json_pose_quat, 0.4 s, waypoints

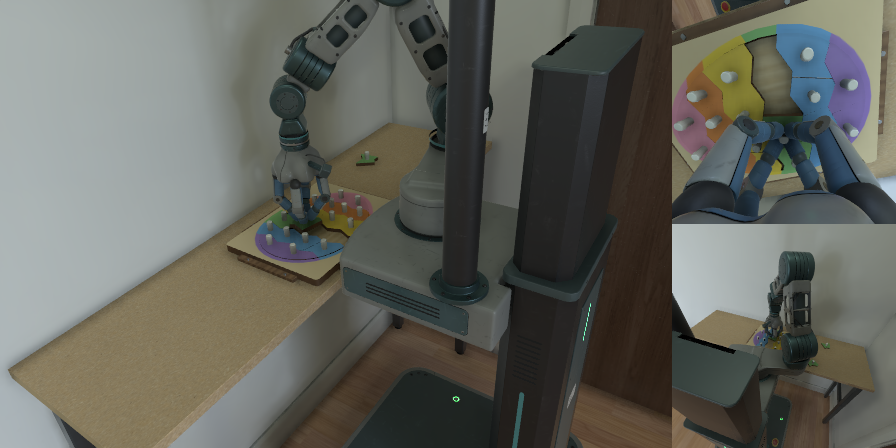R 364 25 850, 0 -1 -100, 87 50 0, 8, tips 0 -13 157, 13 0 157, 0 14 157, -14 0 156. Base. Camera -339 800 1454, 53 -67 -52, -81 -58 -8
{"arm": {"position": [0.364, 0.025, 0.850], "rotation": [0.001, 0.501, 0.866, -0.003], "gripper": 0.008, "thumb": [0.000, -0.013, 0.157], "index": [0.013, 0.000, 0.157], "middle": [0.000, 0.014, 0.157], "ring": [-0.014, 0.000, 0.156]}, "base": [0.000, 0.000, 0.000]}

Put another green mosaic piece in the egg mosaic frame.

{"arm": {"position": [0.364, 0.025, 0.845], "rotation": [0.000, 0.508, 0.861, 0.001], "gripper": 0.000, "thumb": [0.000, -0.005, 0.153], "index": [0.003, 0.000, 0.152], "middle": [0.000, 0.002, 0.151], "ring": [-0.004, 0.000, 0.151]}}
